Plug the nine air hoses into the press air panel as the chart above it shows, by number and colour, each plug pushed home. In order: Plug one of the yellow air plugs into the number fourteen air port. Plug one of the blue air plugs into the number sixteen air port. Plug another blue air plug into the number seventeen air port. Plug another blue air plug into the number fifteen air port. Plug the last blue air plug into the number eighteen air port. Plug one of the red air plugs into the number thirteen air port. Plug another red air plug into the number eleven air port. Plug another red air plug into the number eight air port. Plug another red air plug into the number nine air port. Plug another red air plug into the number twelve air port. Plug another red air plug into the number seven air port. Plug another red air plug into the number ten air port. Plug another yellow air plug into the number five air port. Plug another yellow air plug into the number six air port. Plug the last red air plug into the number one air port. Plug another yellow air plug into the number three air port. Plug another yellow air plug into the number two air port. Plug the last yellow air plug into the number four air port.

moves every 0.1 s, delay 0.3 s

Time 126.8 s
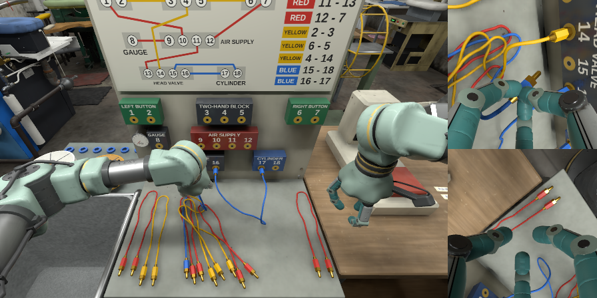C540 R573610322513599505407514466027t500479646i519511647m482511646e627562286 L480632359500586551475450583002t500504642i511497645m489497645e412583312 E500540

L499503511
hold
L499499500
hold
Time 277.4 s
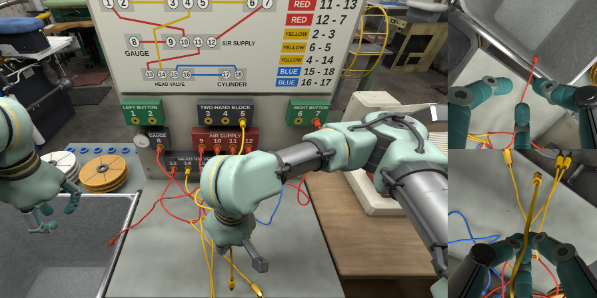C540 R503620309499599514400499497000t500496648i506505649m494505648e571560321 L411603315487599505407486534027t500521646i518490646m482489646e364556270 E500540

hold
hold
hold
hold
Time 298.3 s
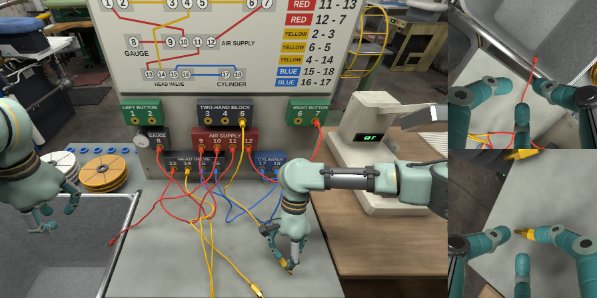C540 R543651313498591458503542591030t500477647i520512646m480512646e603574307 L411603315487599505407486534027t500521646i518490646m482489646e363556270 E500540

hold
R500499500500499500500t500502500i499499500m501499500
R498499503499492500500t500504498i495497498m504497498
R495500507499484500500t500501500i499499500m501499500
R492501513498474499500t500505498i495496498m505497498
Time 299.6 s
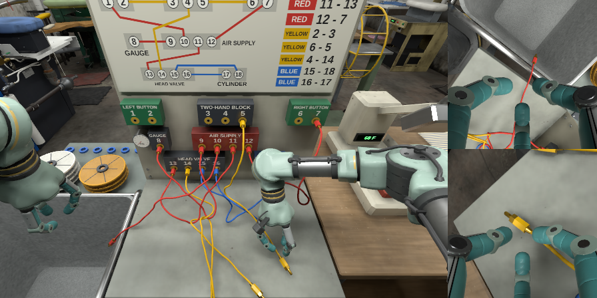C540 R540651320519588457464547581027t500479647i518510646m482511646e588573315 L411603315487599505407486534027t500521646i518490646m482489646e364556270 E500540

hold
R505506492495500497500t500502500i498499500m502499500
R509513486491500495500t500504498i495497498m504498498
R511519483489500494500t500502500i499499500m501499500
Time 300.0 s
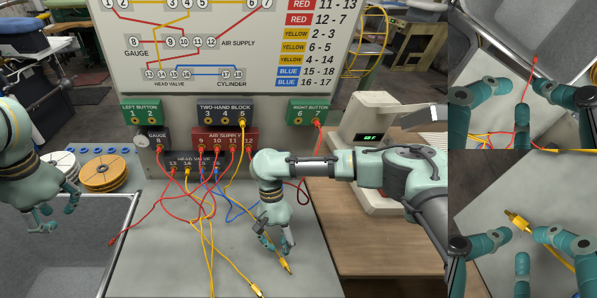C540 R539651321520588457461548579027t500479647i519511646m481511646e586573315 L411603315487599505407486534027t500521646i518490646m482489646e363556270 E500540

R509521486491501496500t500504499i495497498m504497498
R506519492t500499501i501501501m499500501
R503517495
R502513498
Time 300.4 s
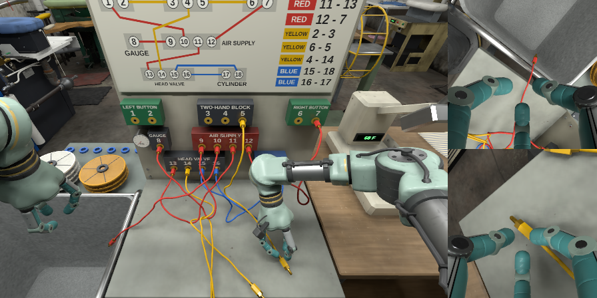C540 R542654317524583450464556575021t500481646i516509646m484509645e584575316 L411603315487599505407486534027t500521646i518490646m482489646e364556270 E500540

R501510499
R501507499
hold
hold
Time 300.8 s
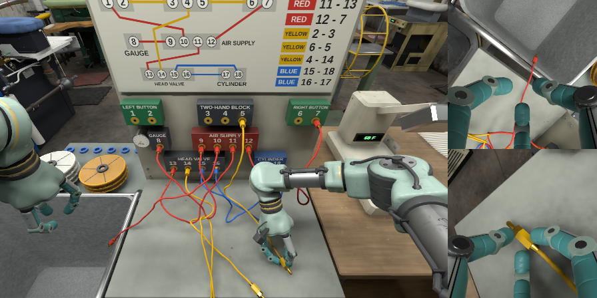C540 R543660316525581447465558573022t500481646i516509646m483509646e583580315 L411603315487599505407486534027t500521646i518490646m482489646e363556270 E500540

Ri501503501m500503501
Rt500504500i498501501m503501501
Rt500505500i497500501
Rt500505500i497500501m504500501
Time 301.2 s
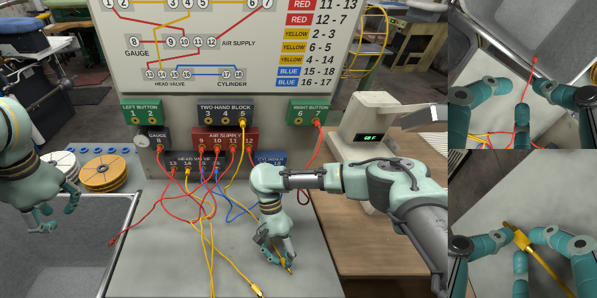C540 R542661316525581447465558573021t500481647i516507646m483507646e583581315 L411603315487599505407486534027t500521646i518490646m482489646e364556270 E500540

Rt500501499i499502500m501502500
Rt500506497i493498497m508498497
Rt500512494i486494492m514494492
Rt500515492i482492489m518492489
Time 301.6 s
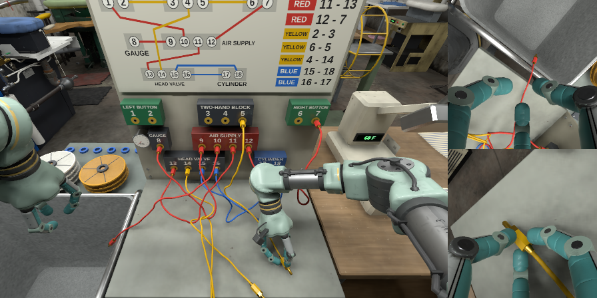C540 R542661316525581447465558573016t500484647i514506646m485506646e582581315 L411603315487599505407486534027t500521646i518490646m482489646e364556270 E500540

Rm517492490
R501500499t500513493i483492490
R501497499t500512494
R501492499
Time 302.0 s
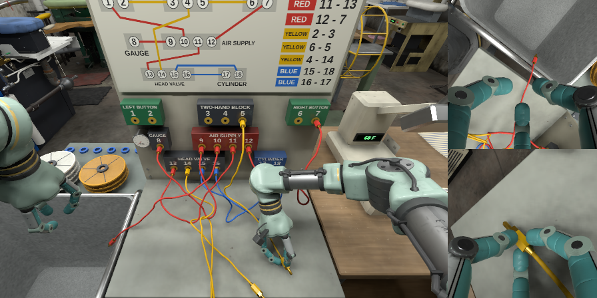C540 R543661316525581447465559573013t500486645i513506645m487505645e582581315 L411603315487599505407486534027t500521646i518490646m482489646e364556270 E500540

R501486499
R501481499e503489502
R501484499t500506498i482493490m518493490e502494501
R501489498t500504498i482495490m519493489e500497501
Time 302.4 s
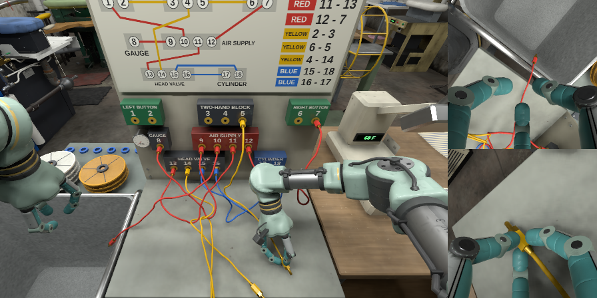C540 R543660316525581447465559573010t500490644i513505645m487505645e582581315 L411603315487599505407486534027t500521646i518490646m482489646e364556270 E500540

Rt500504498i485496492m515496492
hold
hold
Rt500503498
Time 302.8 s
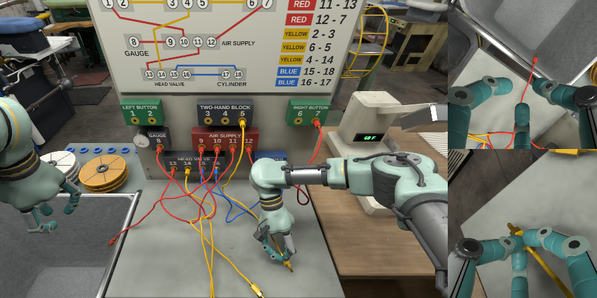C540 R542656316525581447465558573003t500494642i511502644m488503644e584578315 L411603315487599505407486534027t500521646i518490646m482489646e363556270 E500540

R501497499500499500500
R502487500501495502500t500504498i484495491m516495491
R503473502502490506500
R505452506505480513500
R506435510507469519500
